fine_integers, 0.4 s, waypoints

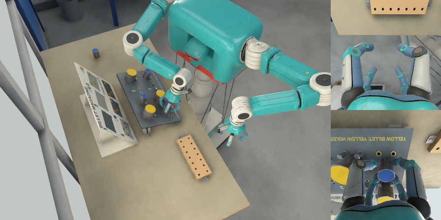R 365 56 105, 32 -11 -94, 86 44 24, 39, tips 0 -26 122, 25 0 123, 0 26 123, -26 0 123. L 324 402 215, 0 1 -100, 43 -90 0, 70, tips 0 42 123, 42 0 123, 0 -42 123, -42 0 123. Base. Camera 926 605 1303, -38 -38 -84, -71 70 0
36513,5554,10508,15029,23687,1141,3887,0,-2580,12238,2501,0,12280,0,2647,12281,-2601,0,12250,32350,40158,21532,-30587,-6875,-101,7018,0,4187,12285,4218,0,12294,0,-4171,12334,-4173,0,12337,0,0,0

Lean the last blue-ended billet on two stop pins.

36495,5580,10508,15035,23690,1132,4981,0,-3051,12230,3096,0,12276,0,3276,12273,-3173,0,12248,32356,40169,21537,-30587,-6875,-107,6983,0,4167,12283,4229,0,12297,0,-4163,12341,-4165,0,12343,0,0,-3
